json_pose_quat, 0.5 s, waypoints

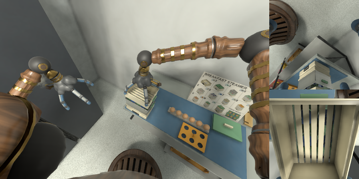R 563 70 1091, 5 1 -100, -43 90 -1, 195, tips 0 -122 170, 122 0 170, 1 120 170, -121 -2 170. L 419 478 1095, 9 -26 -96, 44 88 -20, 195, tips 0 110 179, 110 0 179, 0 -110 179, -110 0 179. Base. Camera 109 20 1690, 59 13 -79, 22 -98 0
{"right": {"position": [0.563, 0.070, 1.091], "rotation": [0.026, -0.219, 0.975, 0.001], "gripper": 0.195, "thumb": [0.000, -0.122, 0.170], "index": [0.122, 0.000, 0.170], "middle": [0.001, 0.120, 0.170], "ring": [-0.121, -0.002, 0.170]}, "left": {"position": [0.419, 0.478, 1.095], "rotation": [0.072, 0.219, 0.966, -0.118], "gripper": 0.195, "thumb": [0.000, 0.110, 0.179], "index": [0.110, 0.000, 0.179], "middle": [0.000, -0.110, 0.179], "ring": [-0.110, 0.000, 0.179]}, "base": [0.000, 0.000, 0.000]}

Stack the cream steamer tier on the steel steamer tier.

{"right": {"position": [0.561, 0.069, 1.076], "rotation": [0.026, -0.215, 0.976, 0.001], "thumb": [0.001, -0.110, 0.175], "index": [0.107, -0.011, 0.176], "middle": [-0.008, 0.107, 0.175], "ring": [-0.105, 0.006, 0.176]}}
